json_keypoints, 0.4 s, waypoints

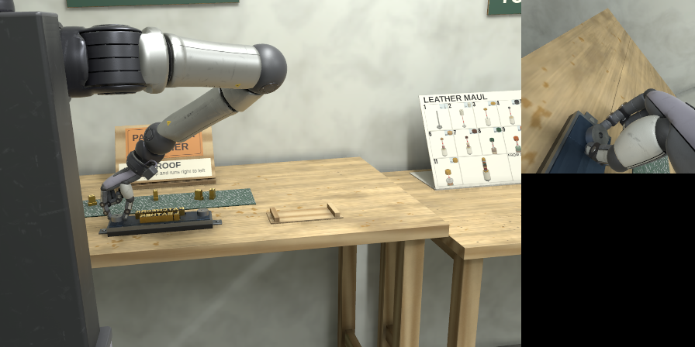R 351 -93 35, 1 6 -100, 17 98 6, 11, tips 13 24 104, 12 56 106, 5 38 53, -9 36 47. Base. Camera -767 -273 435, 95 -12 -28, -14 -99 -3
{"arm": {"points": [349.5, -101.0, 155.1, 348.3, -108.4, 34.4, 353.6, -78.4, 36.3], "thumb": [13.3, 23.8, 104.4], "index": [12.3, 56.2, 105.5], "middle": [5.1, 37.7, 52.6], "ring": [-8.7, 36.3, 47.1]}, "base": [0.0, 0.0, 0.000]}

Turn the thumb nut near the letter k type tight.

{"arm": {"points": [351.3, -101.7, 155.1, 352.2, -110.0, 34.3, 348.5, -77.9, 36.4], "thumb": [13.2, 21.6, 104.4], "index": [12.3, 57.4, 105.6], "middle": [5.1, 37.3, 53.4], "ring": [-8.7, 36.4, 47.2]}, "base": [0.3, -0.6, 0.000]}
